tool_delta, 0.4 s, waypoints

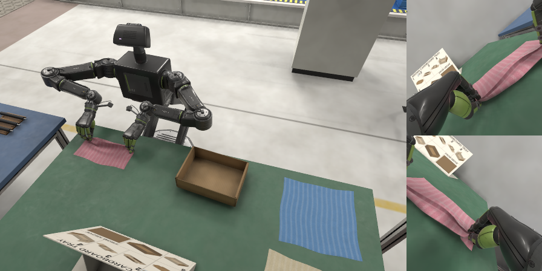R -618 986 909, -7 90 -42, -15 -43 -89, 0, tips 15 39 125, 22 49 125, 4 48 126, -13 47 122, -28 49 109. L -395 987 838, -20 91 -37, 42 42 81, 0, tips 16 -31 123, 21 -45 124, 4 -44 124, -12 -47 122, -28 -88 110. Base. Camera 1014, -1 73 68, 100 2 0

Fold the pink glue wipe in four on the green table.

R500500500500500500505t500489499i500519500m500519500r498527502l498523501 L500500500500500500509t500506501i500477503m500477503r499473502l501509500 B500500500
